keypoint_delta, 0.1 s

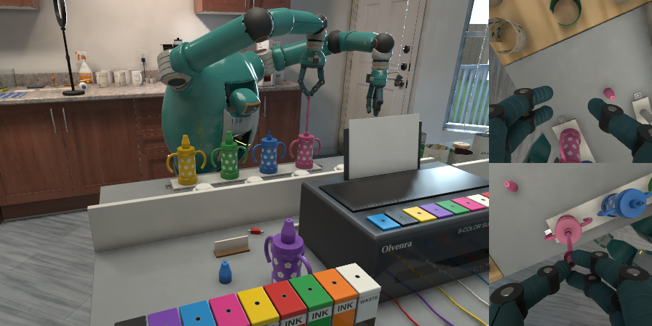R 241 189 1277, -5 100 -3, -100 -5 0, 0, tips 0 -8 145, 12 9 146, -12 2 144. L 483 253 1256, 0 100 0, -10 0 -100, 35, tips 0 27 145, 12 -26 147, -12 -26 147. Base. Camera 491, 0 35 94, 100 0 0

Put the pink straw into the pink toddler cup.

R500502500t500505498i500492497m500499499 L500500500499500496500500504t500499500i500499500m500500500 B500500500
